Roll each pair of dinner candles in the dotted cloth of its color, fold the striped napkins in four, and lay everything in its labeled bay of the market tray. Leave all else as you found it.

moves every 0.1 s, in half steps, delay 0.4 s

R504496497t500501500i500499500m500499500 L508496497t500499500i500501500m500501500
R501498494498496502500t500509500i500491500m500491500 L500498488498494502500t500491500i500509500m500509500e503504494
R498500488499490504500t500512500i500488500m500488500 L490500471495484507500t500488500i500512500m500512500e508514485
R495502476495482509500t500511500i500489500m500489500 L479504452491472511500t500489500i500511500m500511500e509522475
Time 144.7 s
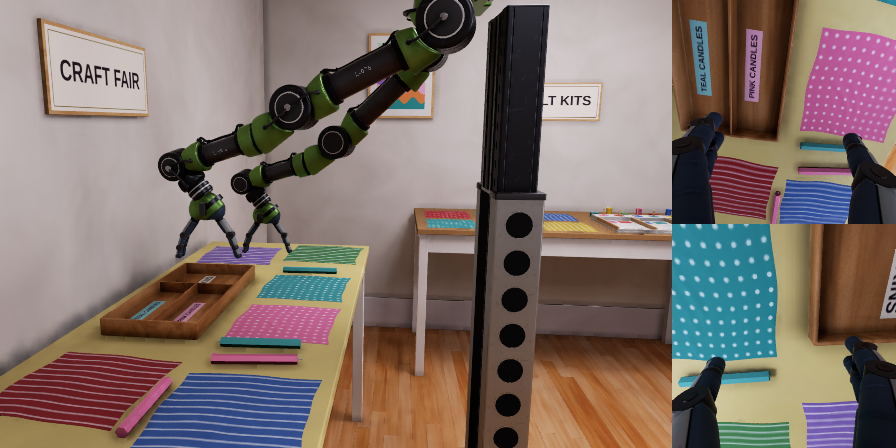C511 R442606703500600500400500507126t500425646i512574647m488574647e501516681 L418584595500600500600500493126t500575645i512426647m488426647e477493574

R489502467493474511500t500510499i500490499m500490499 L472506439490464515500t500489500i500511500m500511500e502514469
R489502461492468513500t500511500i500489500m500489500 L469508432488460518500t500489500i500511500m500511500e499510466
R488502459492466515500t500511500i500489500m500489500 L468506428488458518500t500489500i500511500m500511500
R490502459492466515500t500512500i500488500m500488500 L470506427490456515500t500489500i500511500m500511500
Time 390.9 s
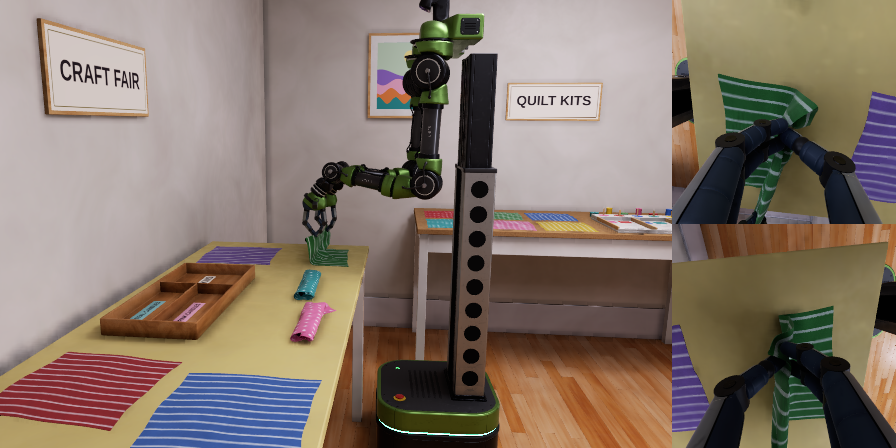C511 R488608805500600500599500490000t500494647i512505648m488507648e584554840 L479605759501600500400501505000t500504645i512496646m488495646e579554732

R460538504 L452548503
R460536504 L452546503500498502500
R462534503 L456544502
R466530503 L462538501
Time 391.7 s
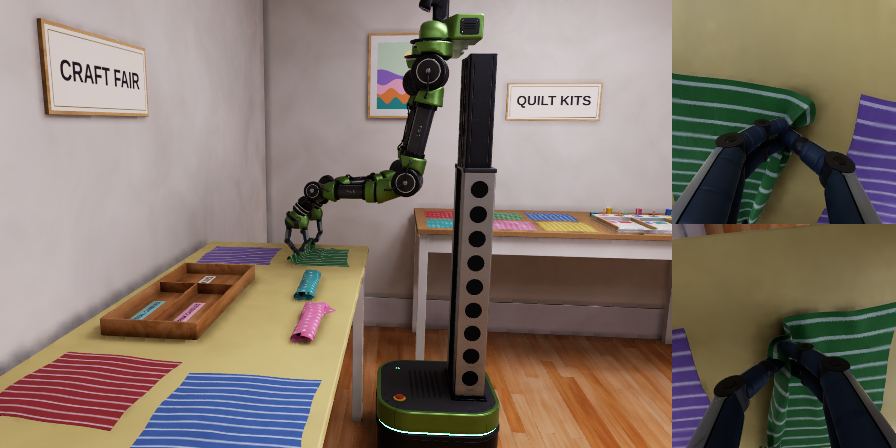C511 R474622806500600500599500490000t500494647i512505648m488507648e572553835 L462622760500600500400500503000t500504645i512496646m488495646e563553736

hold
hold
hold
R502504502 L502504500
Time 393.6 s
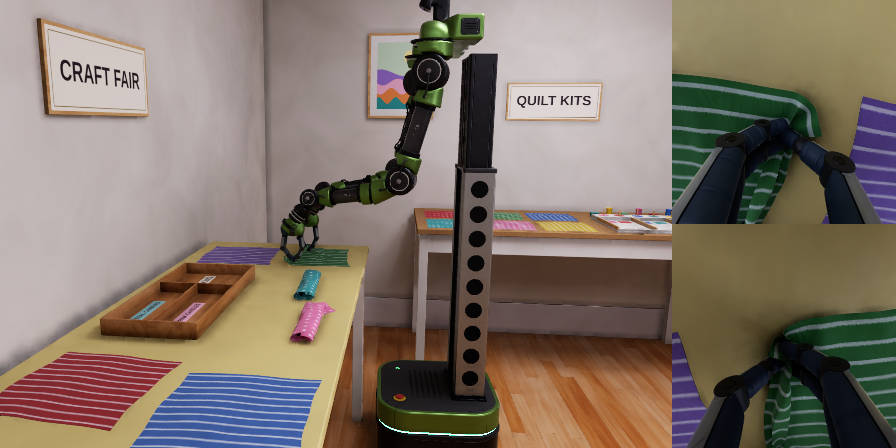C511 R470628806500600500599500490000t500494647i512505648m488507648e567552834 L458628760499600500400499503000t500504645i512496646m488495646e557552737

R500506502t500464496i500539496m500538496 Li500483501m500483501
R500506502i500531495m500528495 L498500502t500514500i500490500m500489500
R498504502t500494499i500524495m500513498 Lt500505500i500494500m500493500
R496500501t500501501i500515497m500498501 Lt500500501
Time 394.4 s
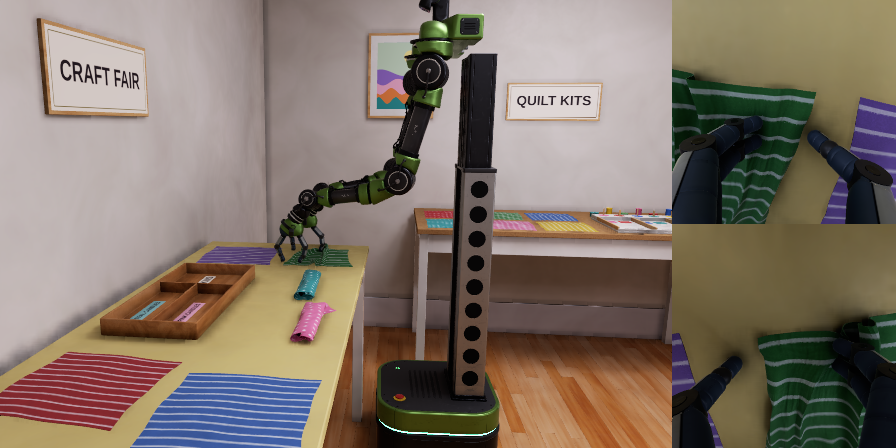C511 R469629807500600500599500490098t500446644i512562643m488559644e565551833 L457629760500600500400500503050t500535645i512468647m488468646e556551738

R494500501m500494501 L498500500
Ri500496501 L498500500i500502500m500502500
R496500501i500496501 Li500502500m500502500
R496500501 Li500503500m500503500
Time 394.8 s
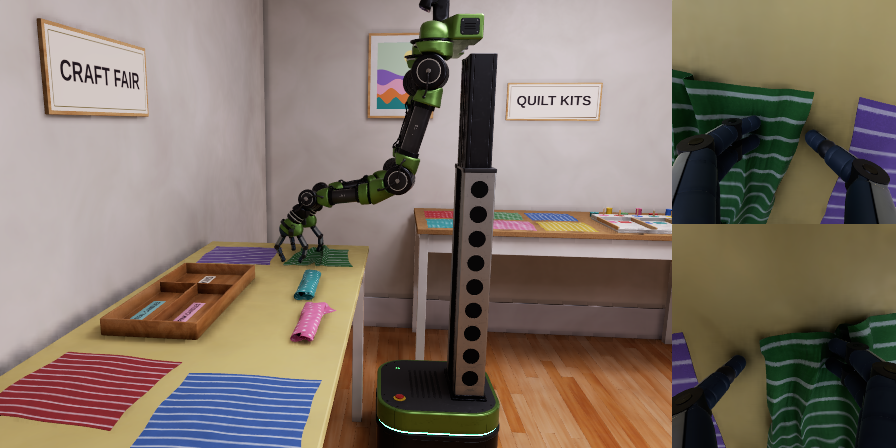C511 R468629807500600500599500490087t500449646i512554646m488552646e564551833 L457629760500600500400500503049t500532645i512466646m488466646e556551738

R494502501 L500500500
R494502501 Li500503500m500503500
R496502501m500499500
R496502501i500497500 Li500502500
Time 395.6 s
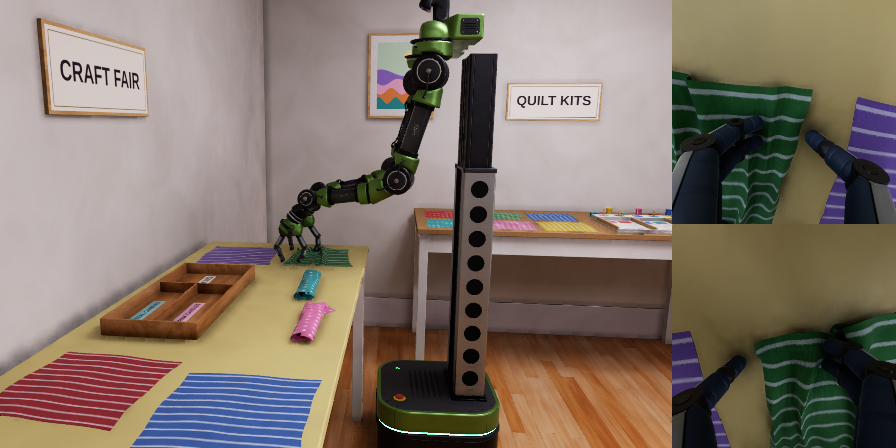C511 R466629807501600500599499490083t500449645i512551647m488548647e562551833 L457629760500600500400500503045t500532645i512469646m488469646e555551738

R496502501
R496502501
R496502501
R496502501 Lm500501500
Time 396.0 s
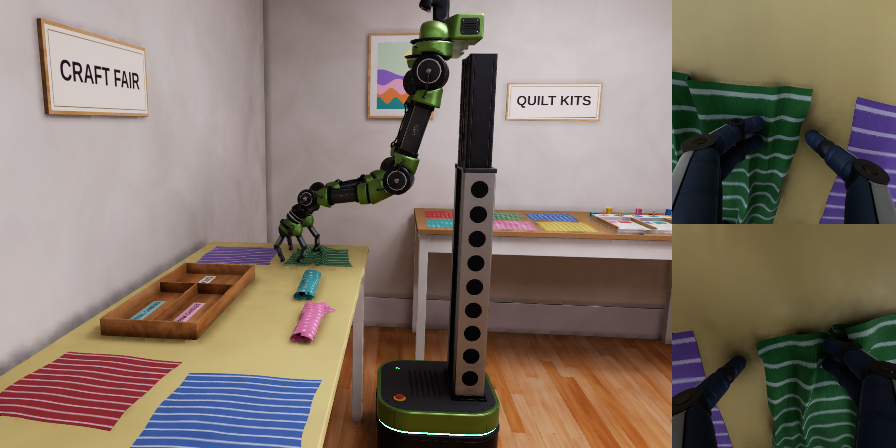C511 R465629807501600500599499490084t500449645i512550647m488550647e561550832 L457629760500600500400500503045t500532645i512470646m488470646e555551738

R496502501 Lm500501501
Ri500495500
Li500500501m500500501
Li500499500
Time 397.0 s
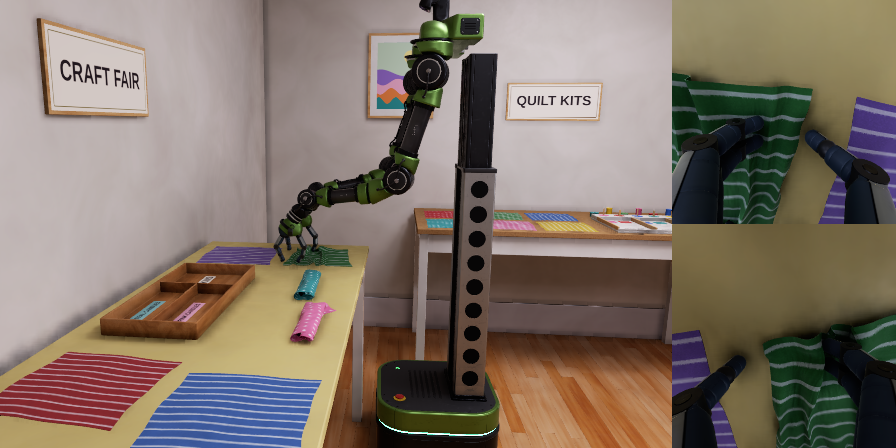C511 R464629807501600500599500490083t500449645i512549646m488550647e560550832 L457629760500600500400500503045t500532645i512469647m488470647e555551738

R506476499t500512500i500488500m500488500 L504480499500500498500
R510464501t500501500i500499500m500499500 L508474499499500496500m500499500
R512464500499498496500t500506500i500496500m500496500 L512476498499500492500
R512474500499498490500i500496500m500495500 L510482499499500490500
R510484499500500486500m500495500 L508488499498500486500
R508492499500500484500t500502500i500498500m500498500 L508492499498500484500
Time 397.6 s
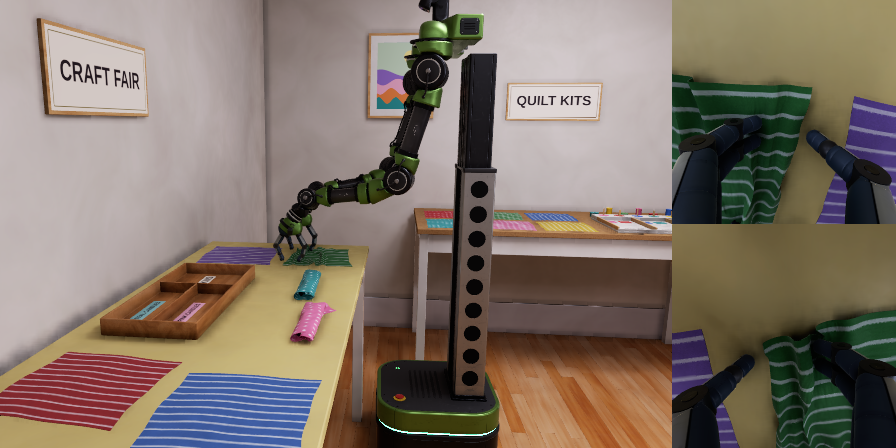C511 R464626807500600500599500490059t500461645i512537647m488539647e562550833 L457627760501600500400501503049t500534645i512468647m488467647e556551738

R510496501499500482500t500508499i500494499m500494499 L510494497500500484500
R510498501499500482500t500501500i500499500m500498500 L510496497500500484500
R510498501499500482500t500499500 L510496497500500484500
R510500501499500482500 L510498499498500484500
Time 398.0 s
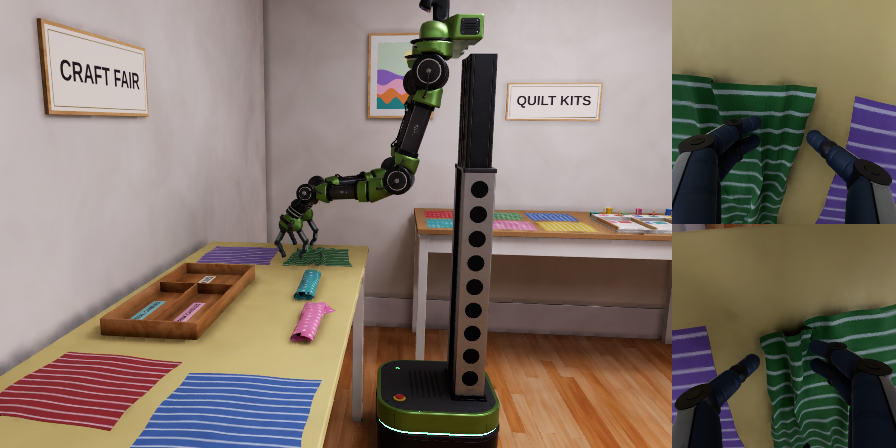C511 R466622807506600500599494490052t500466645i512534647m488535647e560550832 L458624760507600499400507503049t500534645i512468646m488467647e554551738

R510502501497500482500 L510498499498500484500
R510506501498500484500i500501500 L508500499498500484500
R508514501498500488500 L508508497500498488500
R506522499 L508514497
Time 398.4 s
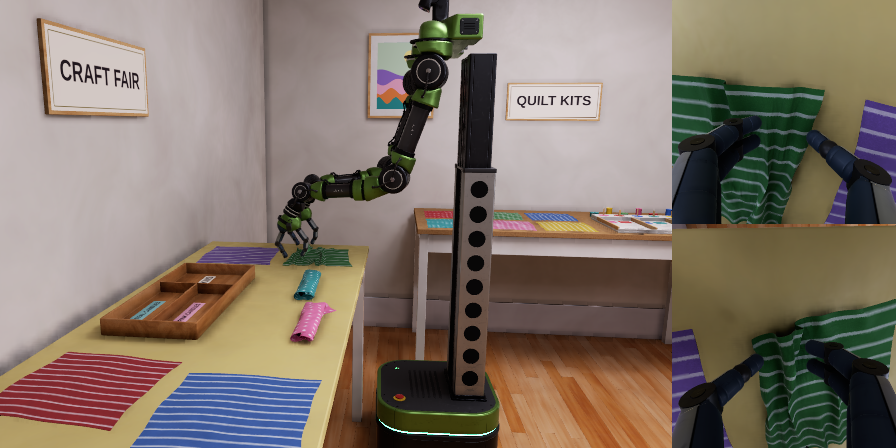C511 R467622807515599500598485490047t500468645i512532646m488532647e557549832 L460624759516599499401516503049t500534645i512468646m488467647e551550738

R506524499 L508518497
R504518499 L506516499
R500510500 L502510500
R494504503 L498504500
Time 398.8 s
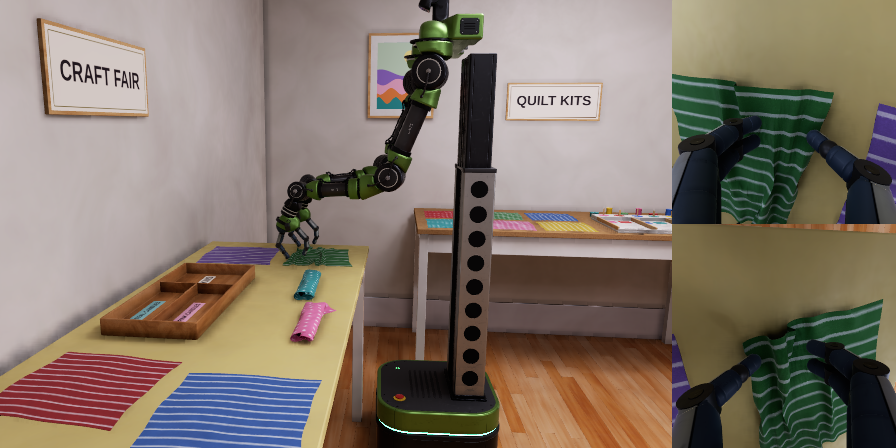C511 R469623807525597499596475491049t500466645i512533647m488533647e553547831 L461624759524597498403524503050t500534645i512468646m488467647e547549739

R486502504 L492500501
R480502503 L488500502
R476500503t500498501 L484500502t500502500
R474500504t500497501 L484500502t500502501
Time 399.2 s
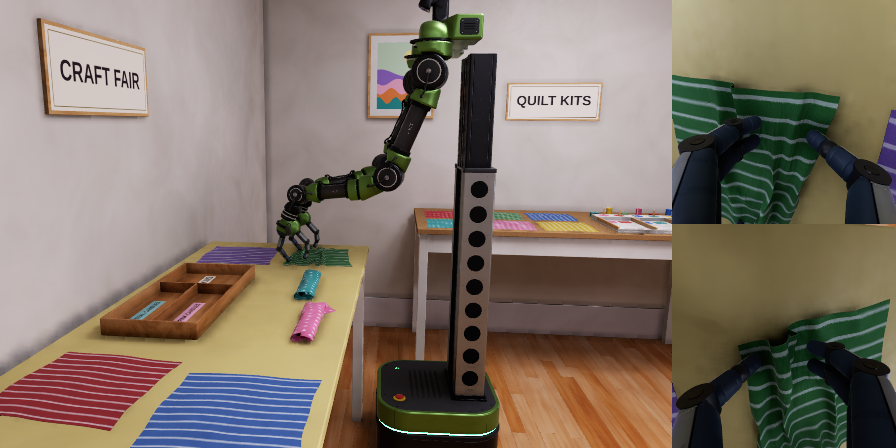C511 R469627807526597499596474491049t500467645i512533647m488533647e552547831 L462627758525597498403526502049t500533645i512468646m488467647e547548739

R474500504t500496501 L486500502
R475500506t500495501 L486500500t500503501
R475500506 L486500500
R475502506t500495501 L484500500
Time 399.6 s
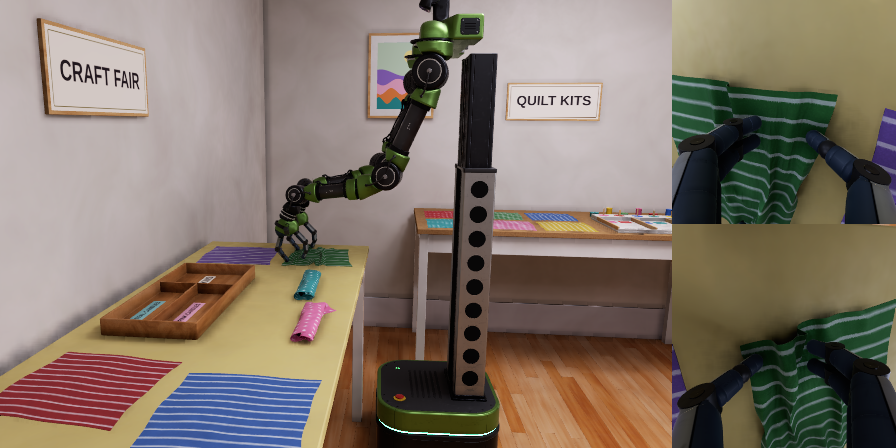C511 R466627807526597499596474491047t500469645i512533647m488533647e549545830 L460627759525597498403525502049t500533645i512468646m488467647e545547740

R474502504t500495501 L486500502t500504500
R474502504t500494501 L486500502
R476502503 L486500502t500505500
R478502503 L486500502
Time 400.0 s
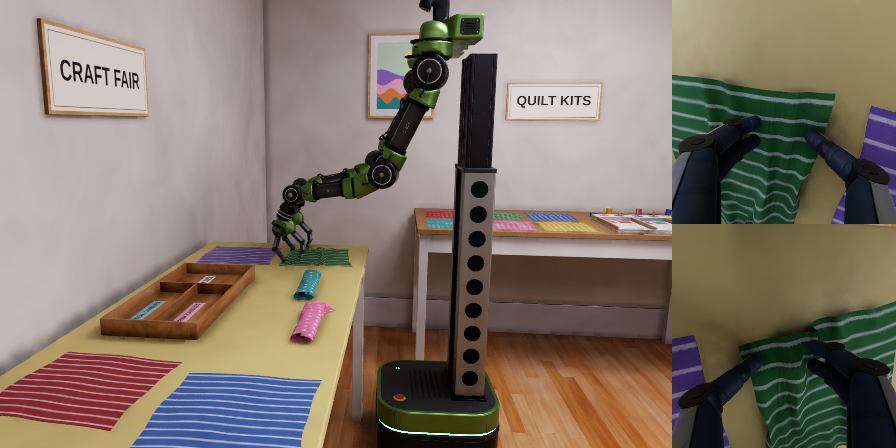C511 R461627808526597498596474491048t500468645i512533647m488533647e544543829 L457627759525597498403525502048t500532646i512468646m488467647e542546740

R484502502t500493500 L490500501
R490502503 L492500501
R494502503t500493500 Lt500503501
hold
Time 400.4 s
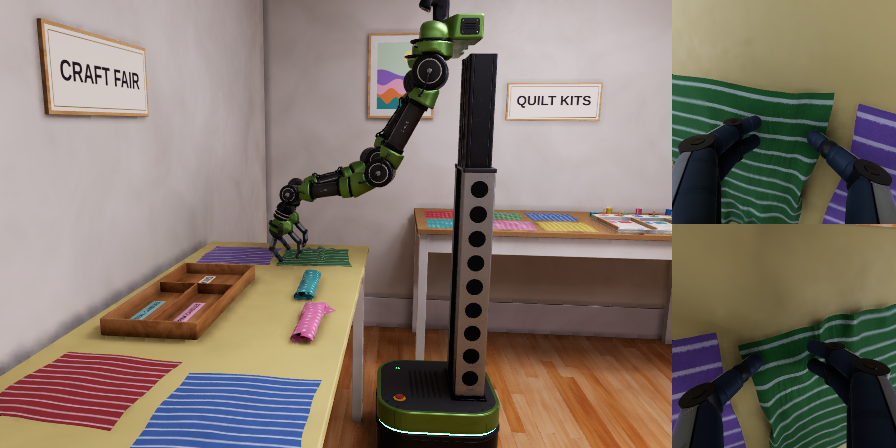C511 R456627808525597499596475491048t500467646i512533647m488533647e537539828 L454627759525597498403525502050t500534645i512468646m488467647e538544741

hold
Rt500495501
Lt500502501
Rt500493501i500502500m500503500 Lt500504501i500498500m500499500
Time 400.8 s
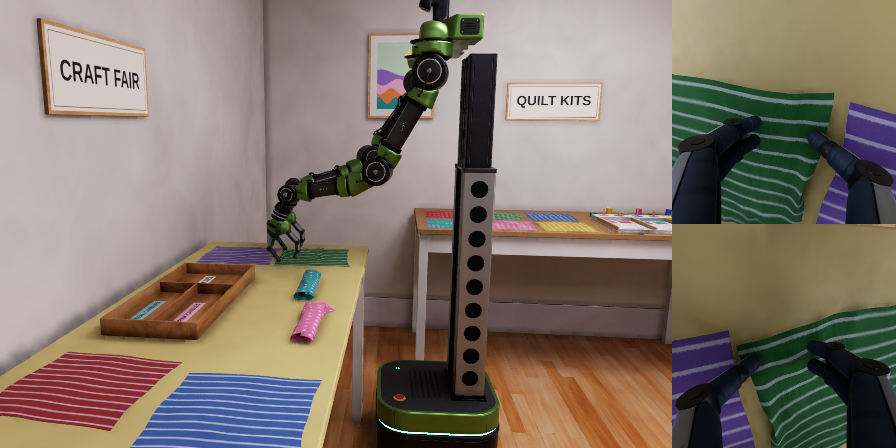C511 R454627809525597499596475491050t500466645i512533647m488533647e535538828 L453627759525597498403525502051t500535645i512468646m488467647e537544741

R504498501t500490501i500505500m500505500 L504496499t500508500i500494500m500495499
R506492501t500489500 L506490499t500509500i500495500m500495500
R514484500500500500500t500490500 L512484498500502500500t500508500
R522478499501500504500 L520476499499502504500t500502500
R530478498501500508500t500502500 L532476497499502508500t500498500
R538484499502498512500t500506500 L540482496500502512500t500496500
R542490498500498514500 L544490494502502514500
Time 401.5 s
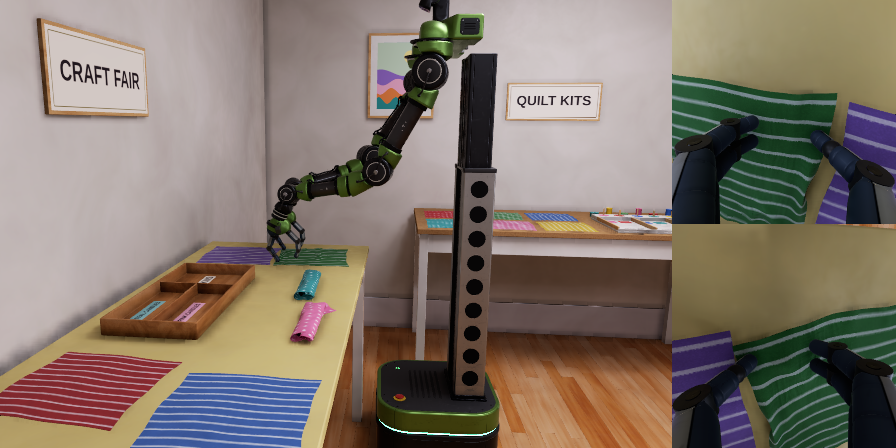C511 R454626809525597499596475491060t500459646i512536647m488536647e536538828 L453626759525597498403525502059t500540646i512464647m488464647e537544741

R544496498500498514500t500504500 L544496494502502514500
R544498498500498512500 L544500494502502512500
R542500498502498512500 L542500496502502512500
R542500498502498512500 L544500496500502512500
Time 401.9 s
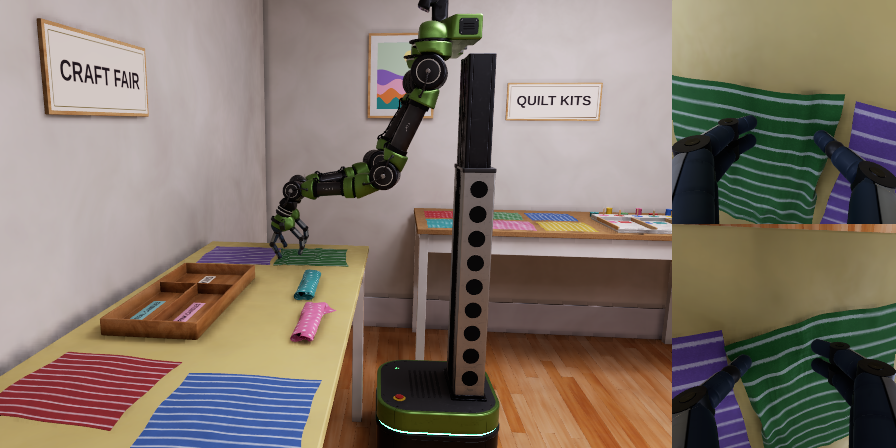C511 R458623809521598499597479491064t500457646i512537647m488537647e544543830 L457623759521598498402521503062t500541646i512463646m488462647e545548740

R544500498500498514500 L544500494500502514500
R544502498500498514500 L544502494500502514500
R544504498500498514500 L544504494502502514500
R540510496500498512500 L540510496502502512500
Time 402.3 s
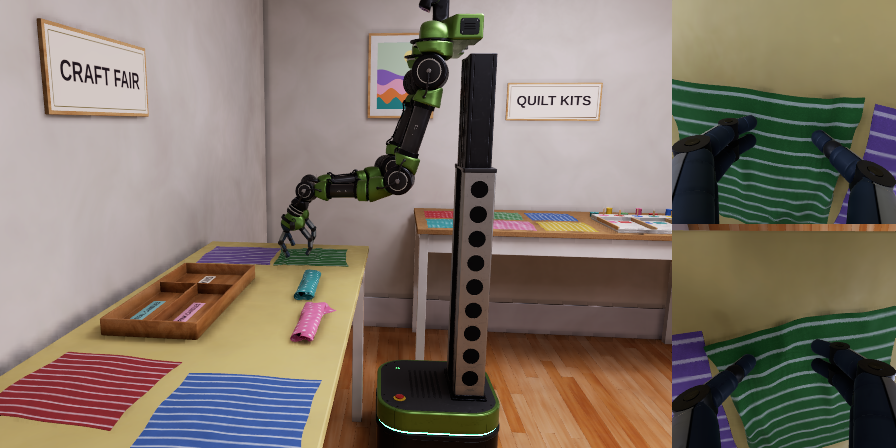C511 R465623808514599500599486492060t500460646i512538647m488537647e556549832 L464622758514599499401514505060t500539646i512463646m488462647e557552737

R534516499501498510500 L534518497501500510500
R524524499501500508500 L526524496501500508500
R516526500 L516528498
R508524499 L508524499
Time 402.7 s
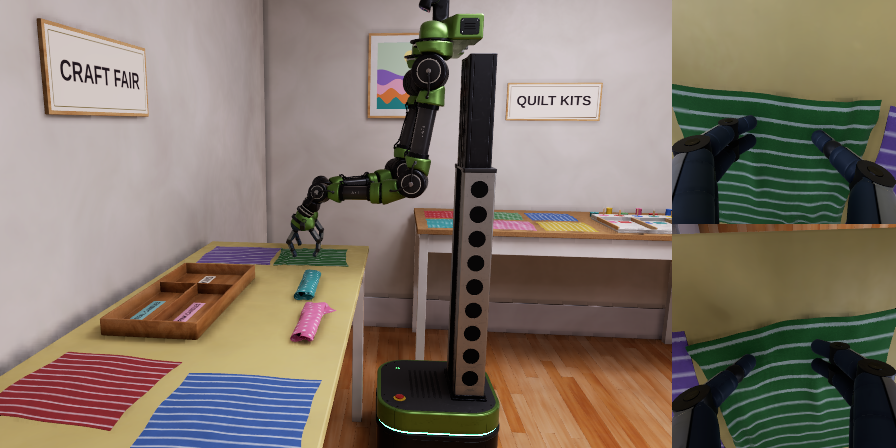C511 R472623808505600500600495493060t500460646i512538647m488537647e567552835 L471623756505600499400505506060t500539646i512463646m488462647e569554734

R504518501 L504518499
L504510499
R504504501
hold
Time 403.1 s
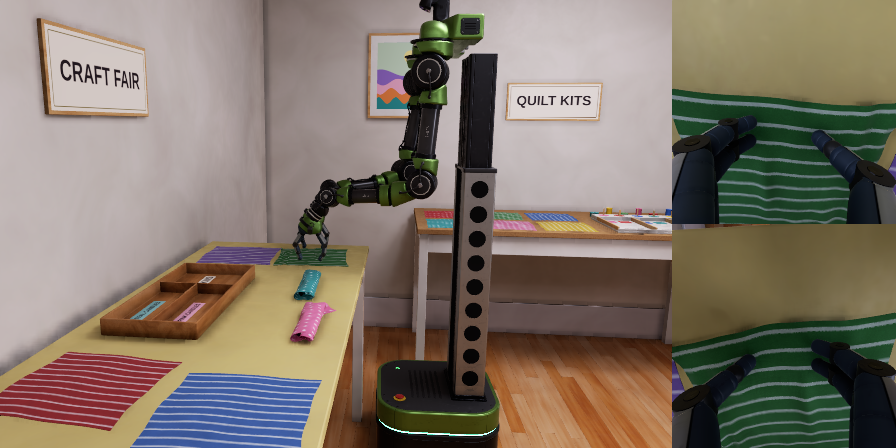C511 R477627807500600501600500494060t500460646i512538647m488537647e573553836 L476627756500600500400500506060t500539646i512463646m488462647e575554733

hold
Rm500501500 Li500499500
Rt500502500i500499500m500499500 Lt500498499i500501500m500502500
Rt500505500i500495500m500495500 Lt500495499i500505500m500505500
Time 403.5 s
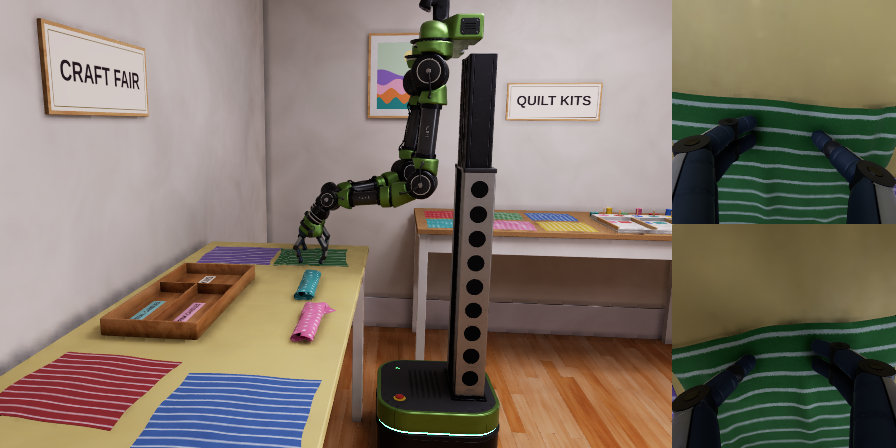C511 R477629807500600501600500493060t500460646i512538646m488538646e573553836 L476629756500600500400500506060t500539646i512463646m488462647e575554733

Lt500495500
Rt500505500i500495500 Lt500495500i500505500m500505500
Rt500505500i500495500m500495500 Lt500495500i500505500m500505500
Rt500505500i500495500m500495500 Lt500495500i500505500m500505500
Rt500505500i500495500 Lt500495500i500505500m500505500
Rt500505500i500495500m500495500 Lt500495500i500505500m500505500
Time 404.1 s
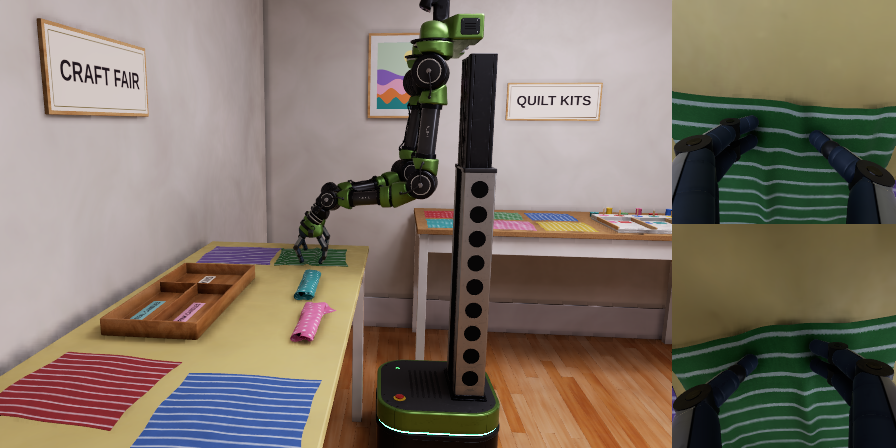C511 R477629807500600501600500493054t500463646i512535646m488535646e573553836 L476629756500600500400500506054t500536645i512465646m488465647e575554733

Rt500505500i500495500m500495500 Lt500495500i500505500m500505500
Rt500505500i500495500 Lt500495500i500505500m500505500
Rt500505500i500495500m500495500 Lt500495500i500505500m500505500
Rt500505500i500495500m500496500 Lt500495500i500505500m500505500
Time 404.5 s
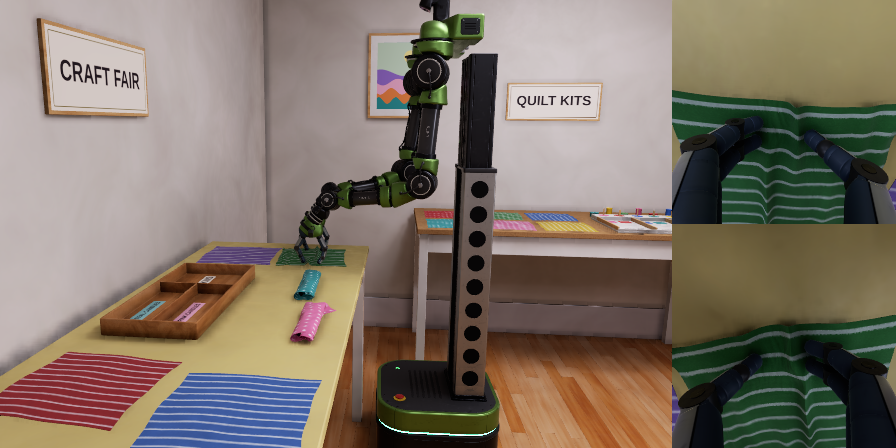C511 R477629807500600501600500493045t500468646i512530646m488530646e573553836 L476629756500600500400500506044t500530645i512470646m488469647e575554733

Rt500505500i500495500m500496500 Lt500495500i500504500m500505500
Rt500505500i500495500m500496500 Lt500495500i500504500m500505500
Rt500505500i500495500m500496500 Lt500495500i500504500m500505500
Rt500505500i500495500m500496500 Lt500495500i500504500m500505500
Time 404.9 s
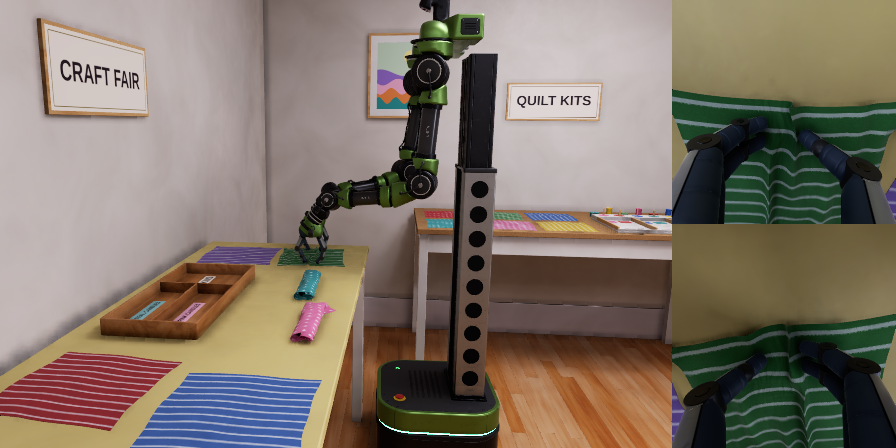C511 R477629807499600501600501493035t500473646i512525646m488526646e573553836 L476629756500600500400500506033t500525645i512475646m488474646e575554733

Rt500505500i500495500m500496500 Lt500495500i500504500m500505500
Rt500505500i500495500m500496500 Lt500495500i500504500m500505500
Rt500505500i500495500m500496500 Lt500496500i500504500m500505500
Rt500505500i500495500m500496500 Lt500496500i500504500m500505500
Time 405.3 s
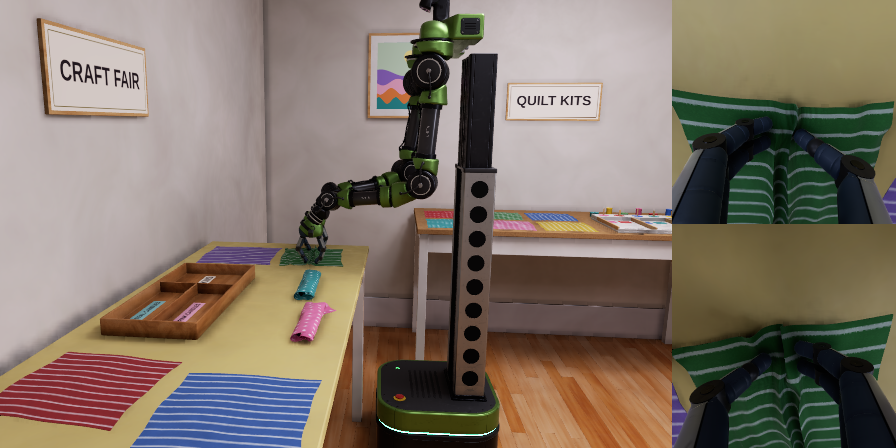C511 R477629807499600501600501493025t500478645i512519646m488521646e573553836 L476629756500600500400500506023t500519645i512479646m488479646e575554733

Rt500505500i500495500m500496500 Lt500496500i500504500m500505500
Rt500504500i500495500m500496500 Lt500496500i500504500m500505500
Rt500504500i500495500m500496500 Lt500496500i500504500m500505500
Rt500505500i500495500m500496500 Lt500496500i500504500m500505500
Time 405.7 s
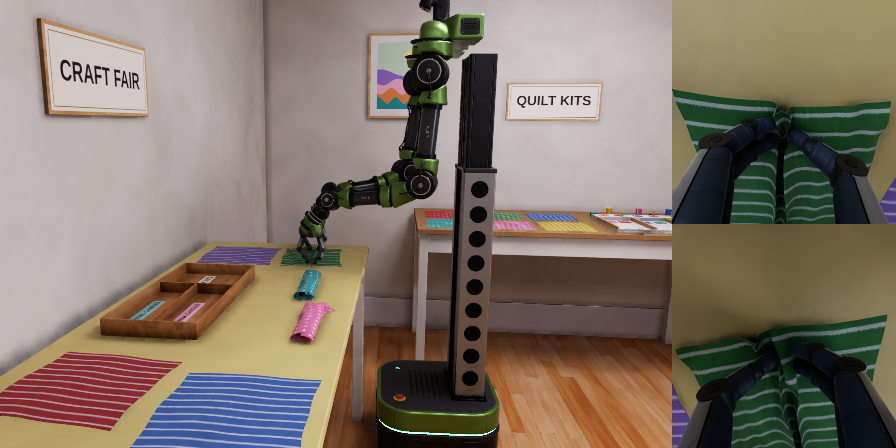C511 R477629807499600501600501493013t500484645i512513646m488516646e573553836 L476629756500600500400500506011t500513645i512484646m488485646e575554733

Ri500495500m500496500 Lt500495500i500504500m500505500
Rt500505500i500495500m500495500 Lt500495500i500505500m500506500
Rt500505500i500495500m500495500 Lt500499499i500505500m500504499
Rt500504500i500499500m500495500 Li500506500m500502499
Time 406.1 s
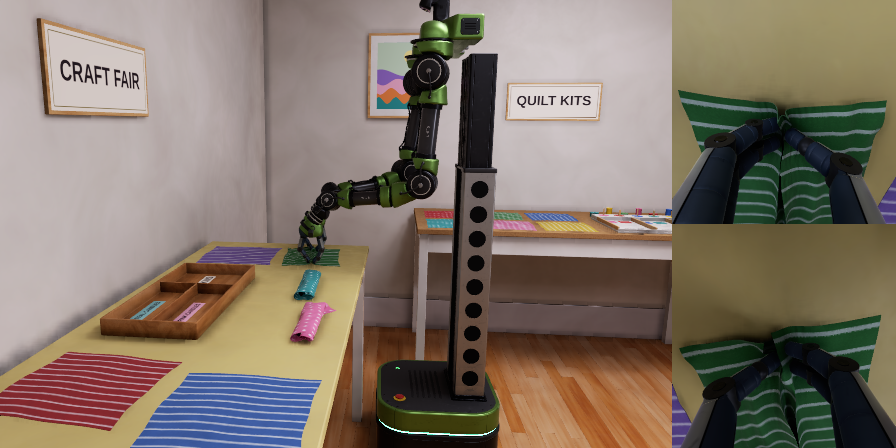C511 R477629807500600501600500493005t500488645i512509647m488512646e573553836 L476629756500600500400500506004t500509645i512488646m488490647e575554733

Rt500501499m500494499 Li500507499
Ri500499499m500493499 Li500507499
Rm500493499 Lt500497499i500502499m500503499
Rt500503499i500497499m500498499 Lt500491496i500506497m500508497
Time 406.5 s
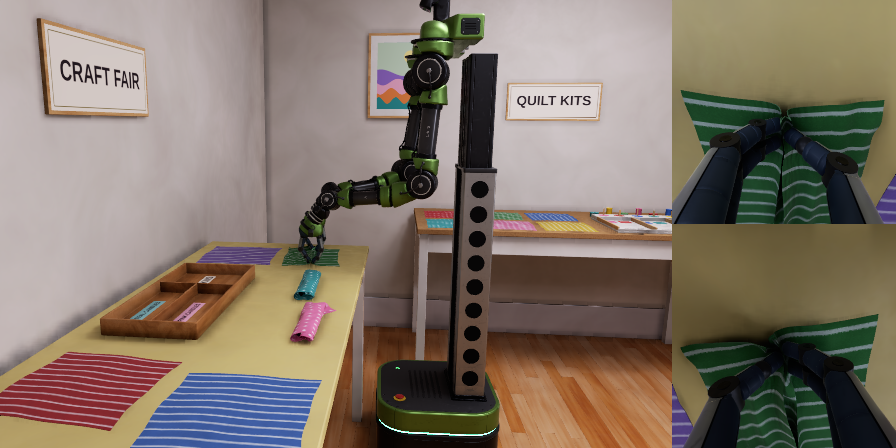C511 R477628807500600501600500493000t500491647i512506648m488509647e573553836 L476628756500600500400500506001t500509647i512491647m488491648e575554733

Rt500510496i500493497m500494497 Lt500485493i500510495m500512495
Rt500516493i500488495m500490495 Lt500482491i500513493m500515493
R502504502t500519490i500486493m500487493 Lm500514494
Rt500518491
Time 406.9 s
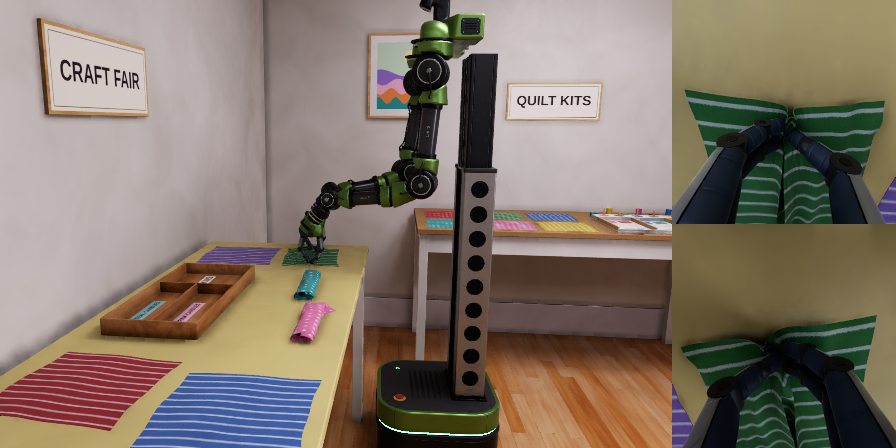C511 R477628807500600501600500494000t500489646i512507647m488505647e573553836 L476629756500600500400500506001t500510646i512495647m488491647e575554733

Lt500484492
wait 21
R504496501 L504494499
R506486501 L504484499
R508472501 L504470499
R510460501 L506460499
R510452501 L508454501
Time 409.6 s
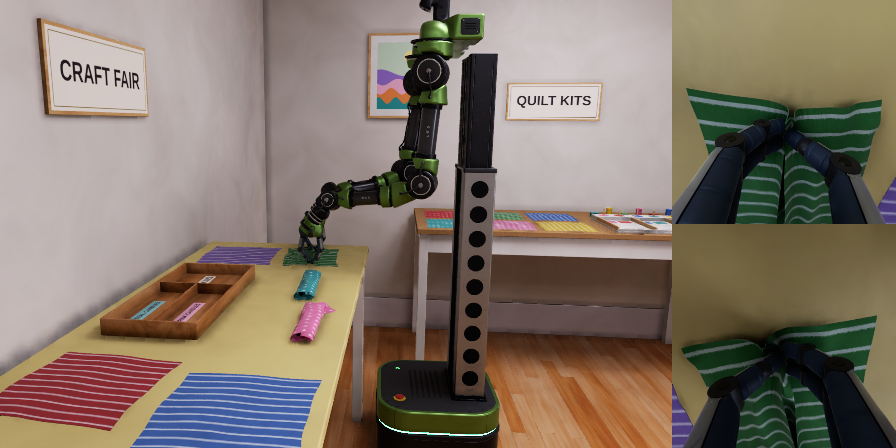C511 R477629807500600501600500493000t500491646i512506647m488506647e573553836 L476629756500600500400500506000t500509645i512495646m488492647e575554733

R512452500 L508452501i500512494
R512452500 L508452501
R512452500 L508452499
R512452500 L508452499
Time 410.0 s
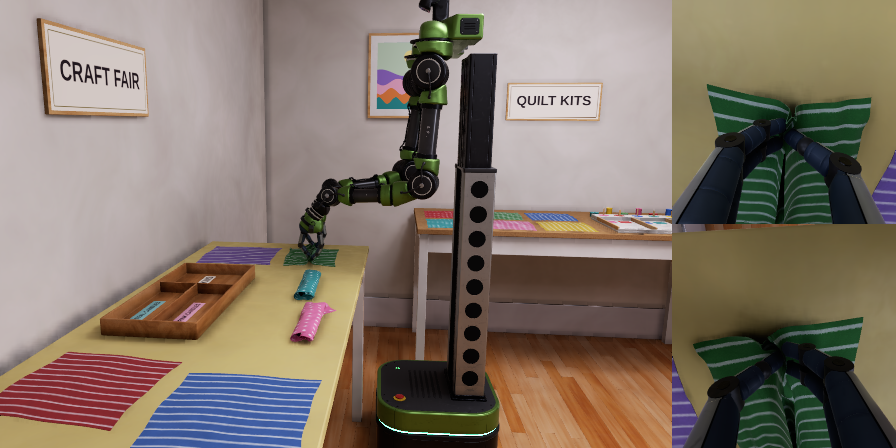C511 R478624807500600501600500493000t500491646i512506647m488506647e575553837 L477624756500600500400500506000t500509645i512495646m488492647e576554732

R512452500 L510452499
R514454500 L510452501
R514454500 L512452500
R516454500 L512452500
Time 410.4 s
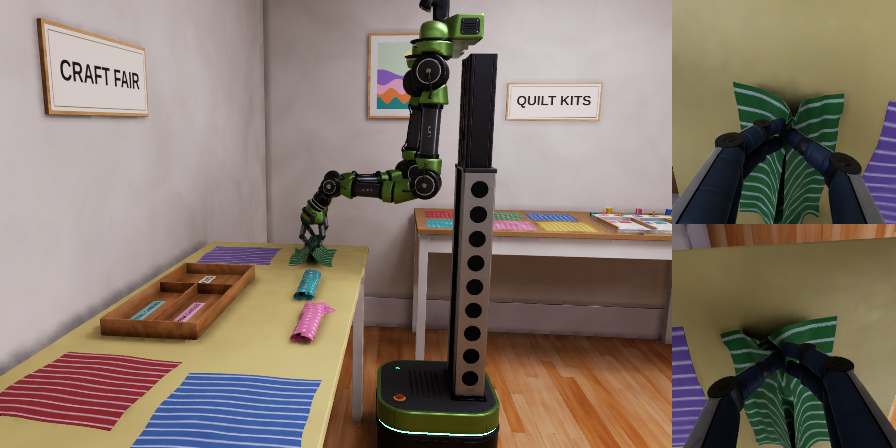C511 R480616807500600501600500493000t500491646i512506647m488506647e577554838 L478616756500600500400500506000t500509645i512495646m488492647e578554732

R516452500 L512454498
R514456500 L510458499
R512462498 L510462501
R510472499 L508472501
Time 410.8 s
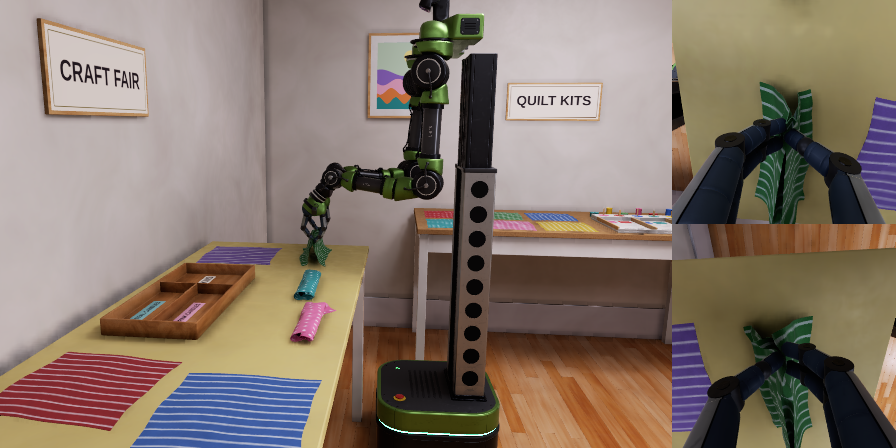C511 R482608807500600501600500493000t500491646i512506647m488506647e579554838 L479607756500600500400500506000t500509645i512495646m488492647e580554731

R508480501 L506480499
hold
hold
hold
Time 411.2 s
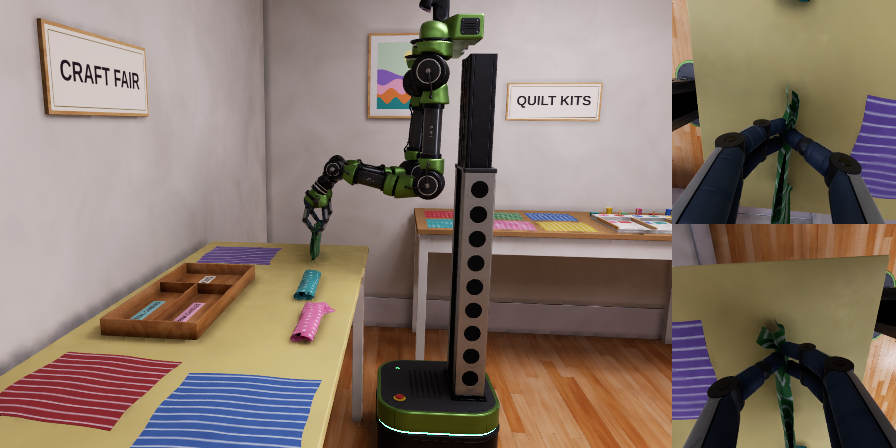C511 R484600807500600501600500494000t500491646i512506647m488506647e581554839 L481600756500600500400500506000t500509645i512495646m488493647e581554731

hold
hold
hold
hold
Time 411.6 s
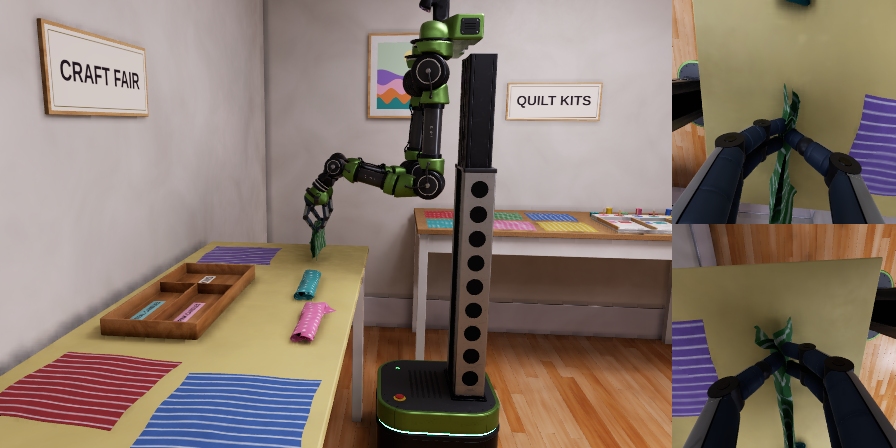C511 R485599807500600501600500493000t500491646i512506647m488506647e581554839 L481598756500600500400500506000t500509645i512495646m488493647e581554731

hold
hold
hold
hold
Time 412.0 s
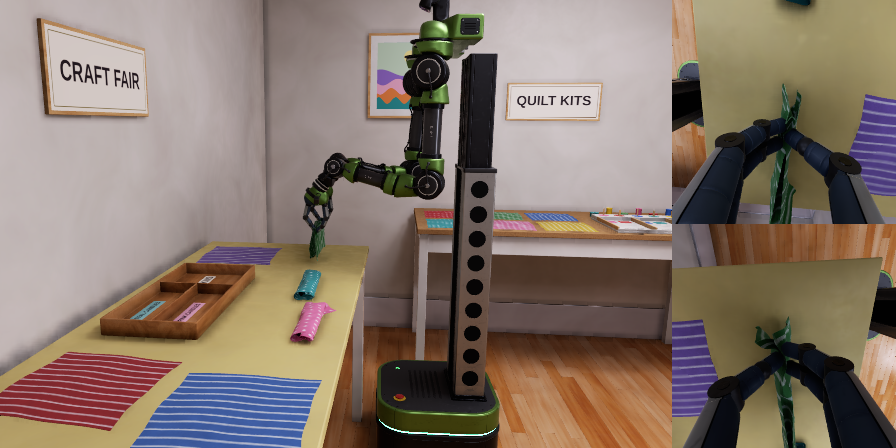C511 R485599807500600501600500493000t500491646i512506647m488506647e581554839 L481599756500600500400500506000t500509645i512495646m488493647e581554731

hold
hold
hold
hold
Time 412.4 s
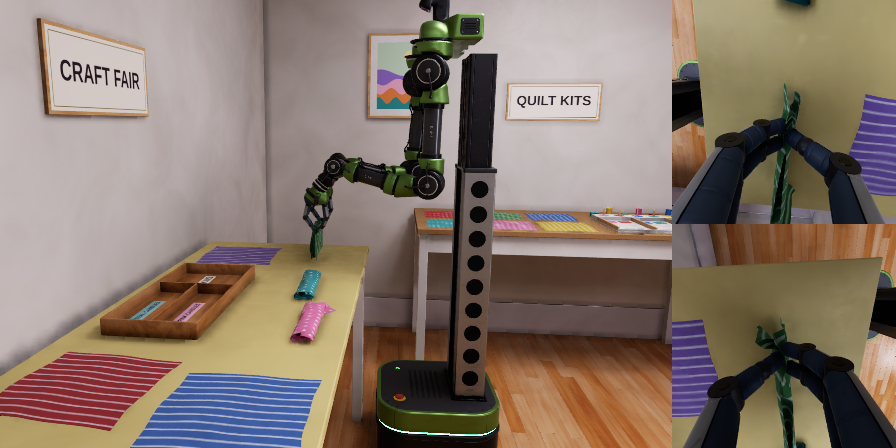C511 R485599807500600501600500493000t500491646i512506647m488506647e581554839 L481599756500600500400500506000t500509645i512495646m488493647e581554731

hold
hold
R488498502 L488498502
R472498502 L470498502
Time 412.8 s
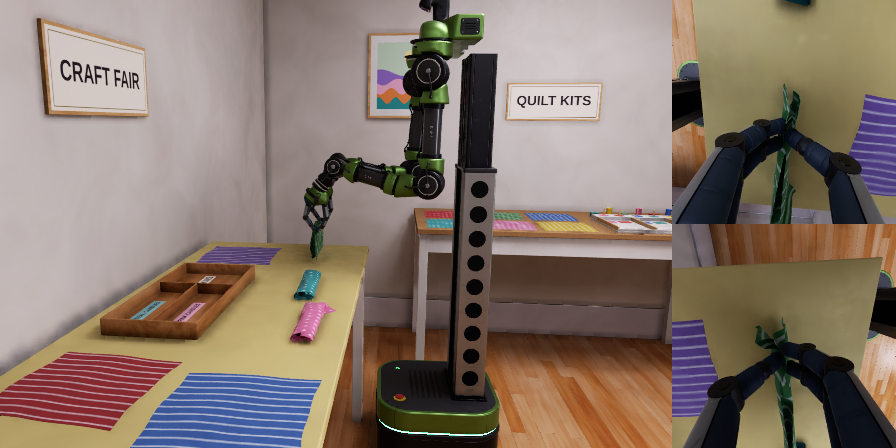C511 R485599807500600501600500493000t500491646i512506647m488506647e581554839 L481599756500600500400500506000t500509645i512495646m488493647e581554731

R448498503 L448498503
R430498504 L430498504
R422498505 L422498505
R418498506 L418496506500498500500
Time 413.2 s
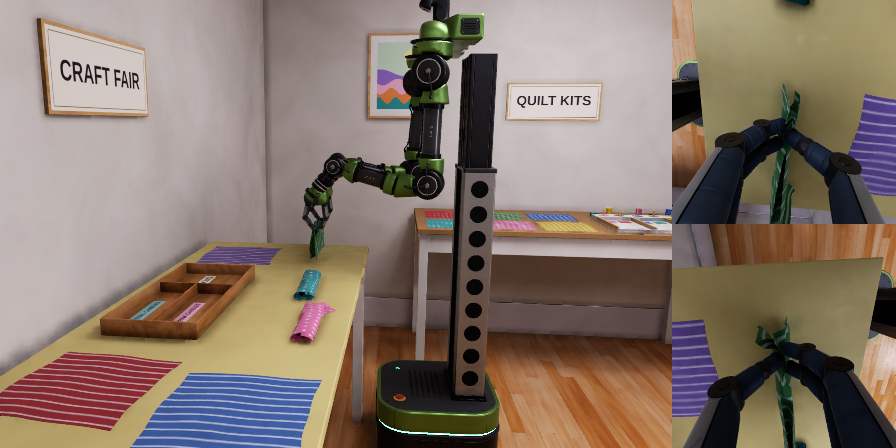C511 R484599807500600501600500493000t500491646i512506647m488506647e581554839 L480598756500600500400500506000t500509645i512495646m488493647e581554731

R420496506500502502500 L420496506
R420496506 L420496506
R420496506 L420496504
R420496506 L420496504
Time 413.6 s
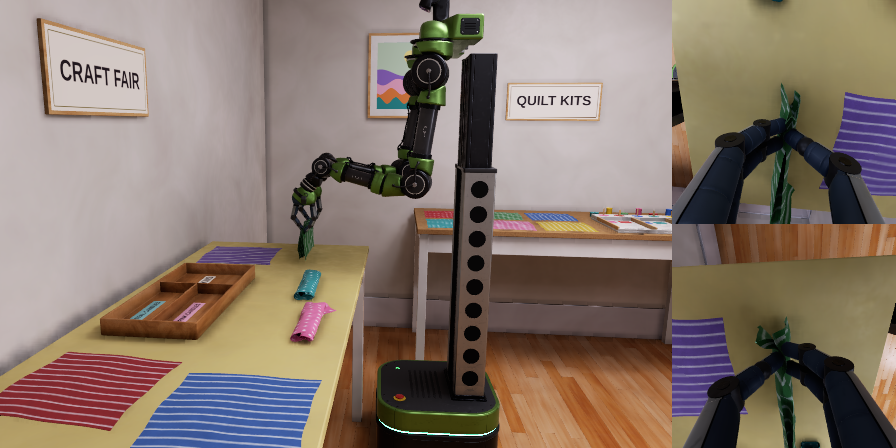C511 R470599808500600501600500493000t500491646i512506647m488506647e568552835 L466599757500600500400501506000t500509645i512495646m488493647e567554735

R426496507 L426496505500498502500
R436496505 L436496505
R452496505500502500500 L454496503
R470498504 L470498502
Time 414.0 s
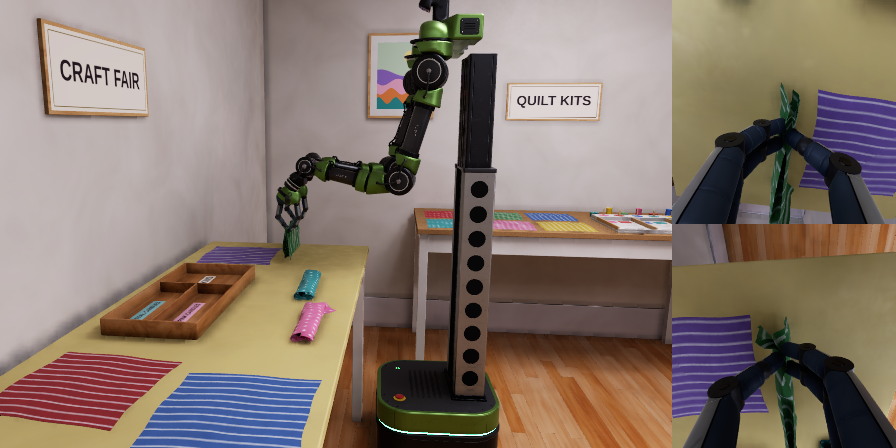C511 R455598809500600501600500492000t500491646i512506647m488506647e556548832 L452598758501600500400501505000t500509645i512495646m488493647e553551738

R494502501499500504500 L494504501499500504500
R514510500499500508500 L514510500499500508500
R532520499500500512500 L532520497500500512500
R542528498500500516500 L542526498500500516500
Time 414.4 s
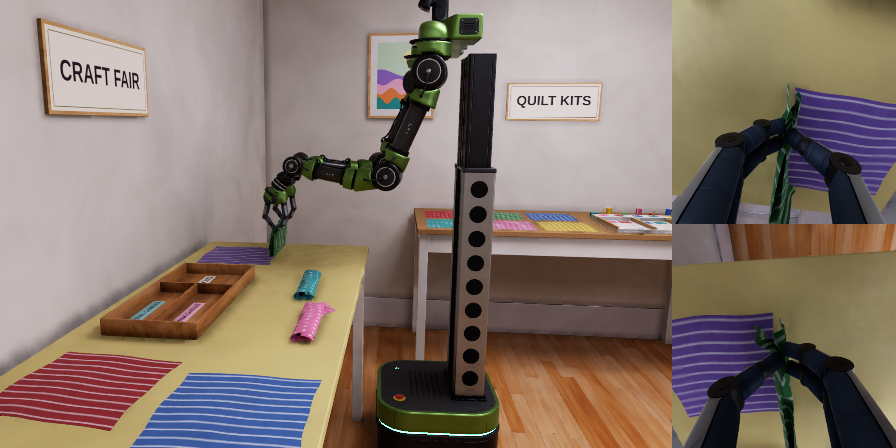C511 R446598809501600501600500492000t500491646i512506647m488506647e547544830 L442598758500600500400500505000t500509645i512495646m488493647e544547739

R550532497503500518500 L548532497501500518500
R550536499503500518500 L550536497503500518500
R548536497501500518500 L550538495503500518500
R546538497501500518500 L548538497503500518500
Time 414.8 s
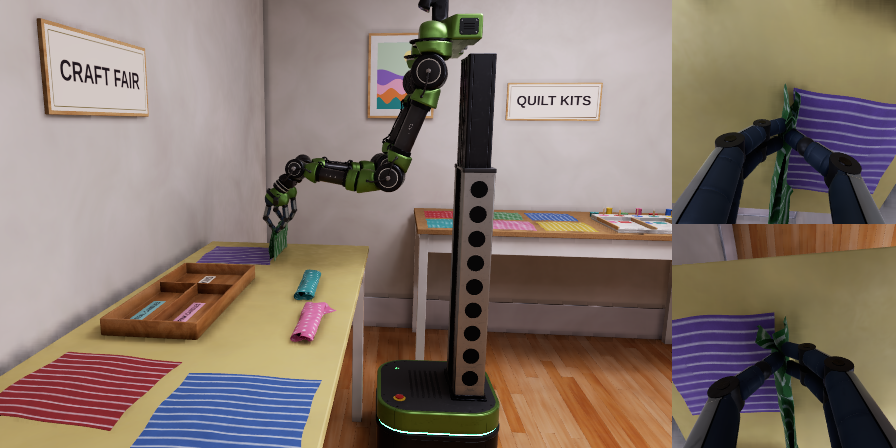C511 R448601809496600500600504492000t500491646i512506647m488506647e550546831 L444600758495600500400496505000t500509645i512495646m488493647e548549739

R546540497501500518500 L546538497501500518500
R546540497501500518500 L544540498501500518500
R546542499501500518500 L544542498501500518500
R544542500501500518500 L544542498501500518500
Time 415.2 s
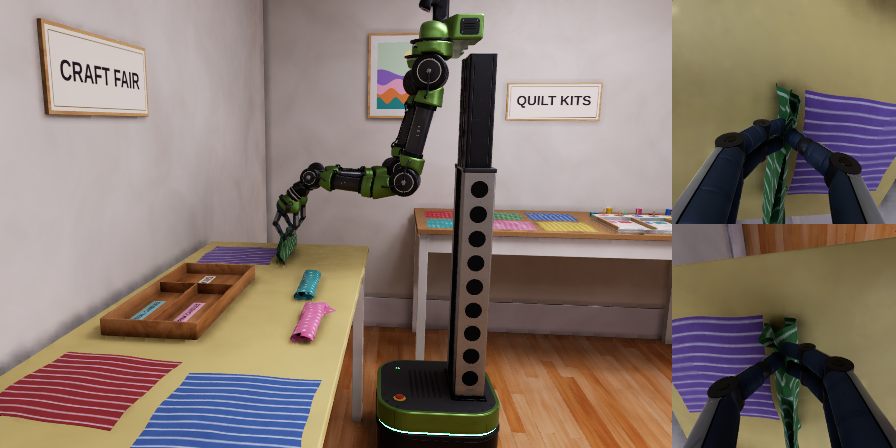C511 R456607809485599501599515492000t500491646i512506647m488506647e562551833 L452607758485599501401485504000t500509645i512495646m488493647e561553736

R544542498501500518500 L544542496501500518500
R544542498501500518500 L544542496501500518500
R546540497503500518500 L546540495501500518500
R548538499502500516500 L548536497500500516500
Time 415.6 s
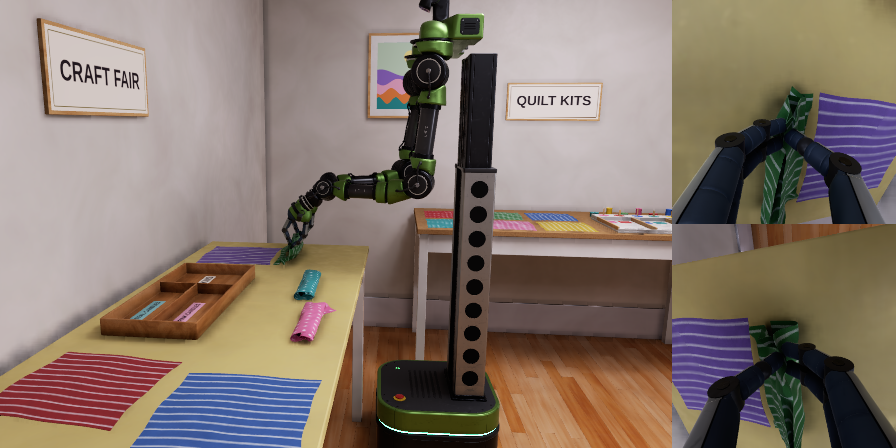C511 R463614808474597502596526492000t500491646i512506647m488506647e573553836 L460614757474597501403474504000t500509645i512495646m488493647e573554733

R546532499502500514500 L548530497502500514500
R542524498499500510500 L542524498501502510500
R532516499499500508500 L532518499501502508500
R522510501 L522510499
